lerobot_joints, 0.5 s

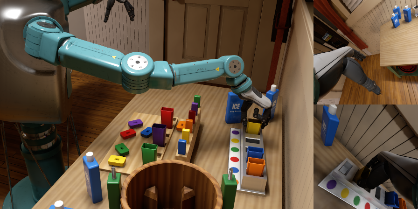R joints 85 37 -59 42 45 -62 37, 727 -461 87, -1 1 -100, 86 -51 -1, 24, tips 15 19 124, 16 72 125, 6 45 63. L joints 107 45 -52 141 84 -115 87, 398 173 304, 0 0 -100, -100 0 0, 96, tips 15 12 123, 21 -106 124, 4 -106 125. Torso joints 193. Base. Camera 184 -1203 628, 24 84 -48, 96 -27 0
{"right_j1.pos": 85.3, "right_j2.pos": 36.7, "right_j3.pos": -58.8, "right_j4.pos": 42.4, "right_j5.pos": 44.8, "right_j6.pos": -61.7, "right_j7.pos": 36.5, "right_grip.pos": 25, "right_thumb_x.pos": 14.9, "right_thumb_y.pos": 19.3, "right_thumb_z.pos": 124.3, "right_index_x.pos": 15.5, "right_index_y.pos": 71.7, "right_index_z.pos": 125.2, "right_middle_x.pos": 6.4, "right_middle_y.pos": 44.7, "right_middle_z.pos": 62.6, "left_j1.pos": 106.7, "left_j2.pos": 45.3, "left_j3.pos": -52.2, "left_j4.pos": 141.4, "left_j5.pos": 84.2, "left_j6.pos": -115.4, "left_j7.pos": 87.0, "left_grip.pos": 100, "left_thumb_x.pos": 15.2, "left_thumb_y.pos": 12.0, "left_thumb_z.pos": 123.1, "left_index_x.pos": 21.2, "left_index_y.pos": -105.7, "left_index_z.pos": 124.2, "left_middle_x.pos": 4.1, "left_middle_y.pos": -106.2, "left_middle_z.pos": 125.3, "t1.pos": 193.2, "forward.pos": 0.0, "left.pos": 0.0, "turn_left.pos": 0.0}

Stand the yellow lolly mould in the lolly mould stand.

{"right_j1.pos": 84.8, "right_j2.pos": 36.7, "right_j3.pos": -58.6, "right_j4.pos": 42.2, "right_j5.pos": 44.6, "right_j6.pos": -61.0, "right_j7.pos": 36.6, "right_grip.pos": 9, "right_thumb_x.pos": 16.8, "right_thumb_y.pos": 30.2, "right_thumb_z.pos": 122.3, "right_index_x.pos": 16.6, "right_index_y.pos": 61.4, "right_index_z.pos": 123.1, "right_middle_x.pos": 6.4, "right_middle_y.pos": 44.8, "right_middle_z.pos": 62.6, "left_j1.pos": 106.7, "left_j2.pos": 45.2, "left_j3.pos": -52.3, "left_j4.pos": 141.3, "left_j5.pos": 84.1, "left_j6.pos": -115.4, "left_j7.pos": 87.0, "left_grip.pos": 100, "left_thumb_x.pos": 15.2, "left_thumb_y.pos": 12.0, "left_thumb_z.pos": 123.1, "left_index_x.pos": 21.2, "left_index_y.pos": -105.7, "left_index_z.pos": 124.2, "left_middle_x.pos": 4.1, "left_middle_y.pos": -106.2, "left_middle_z.pos": 125.3, "t1.pos": 193.0, "forward.pos": 0.0, "left.pos": 0.0, "turn_left.pos": 0.0}
